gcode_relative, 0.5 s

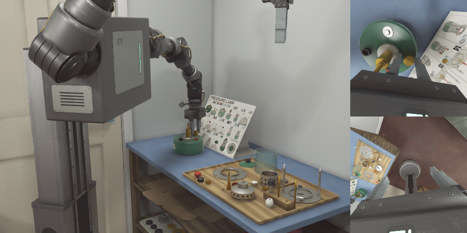R 555 -103 607, 0 0 -100, 0 -100 0, 110. L 120 848 96, 0 0 -100, 54 84 0, 36. Base. Camera 580 -1041 639, -28 93 -23, 96 28 -2

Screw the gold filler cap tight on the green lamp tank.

T2 G91 G1 X-0.4 Y0.1 Z-0.4 A0.1 B0.0 C59.6 S35.9
